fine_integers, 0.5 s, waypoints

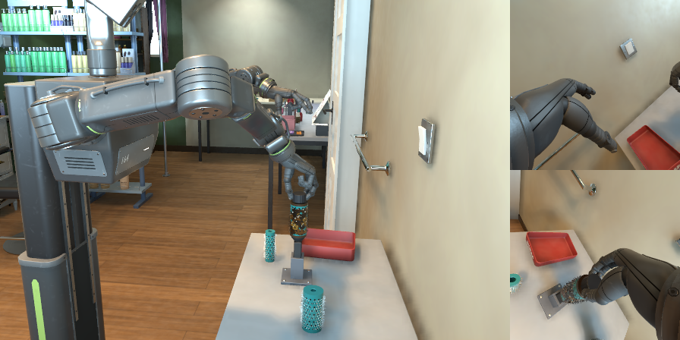R 516 83 230, -1 -1 -100, 88 48 -1, 25, tips 15 21 105, 20 57 105, 5 59 106, -8 33 50, -18 33 45. L 473 345 390, 39 -27 -88, -89 16 -43, 81, tips 13 11 103, 20 -89 104, 5 -89 105, -8 -34 56, -18 -33 50. Base. Camera 600 -982 573, -18 95 -25, 98 18 1
51588,8298,23027,-16071,-26987,243,2498,1498,2060,10471,1989,5722,10504,533,5916,10552,-782,3320,5015,-1757,3302,4532,47311,34550,39008,-18280,22787,-6977,8060,1268,1061,10322,1983,-8895,10429,531,-8949,10525,-844,-3380,5572,-1767,-3302,5001,0,0,0

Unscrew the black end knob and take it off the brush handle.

51648,8220,23039,320,-31404,80,931,1298,4115,9848,1889,4869,10303,433,4864,10146,-832,3370,4817,-1758,3403,4302,47327,34622,38968,-18285,22781,-6981,8060,1267,1032,10331,1988,-8897,10428,484,-8950,10525,-850,-3398,5572,-1736,-3306,4996,1,-1,0
